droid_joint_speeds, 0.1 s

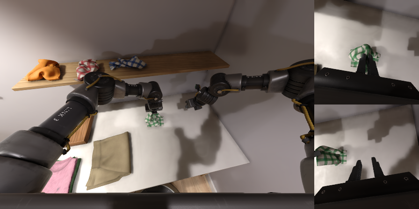R joints 97 35 -117 106 -48 -23 -41, 598 -219 990, 45 13 -88, 28 -96 0, 30. L joints 84 -2 -112 73 -65 -26 -5, 619 28 918, 44 6 -90, 15 -99 0, 7. Torso joints 832. Base. Head 0 48. Camera 129 0 1526, 67 0 -74, 0 -100 0

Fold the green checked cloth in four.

[0.00, 0.00, 0.00, 0.00, 0.00, 0.00, 0.00, 0.73, -0.12, -0.08, -0.08, -0.42, 0.21, 0.03, -0.22, 0.95, 0.000, 0.000, 0.000, 0.00, 0.00, 0.00]
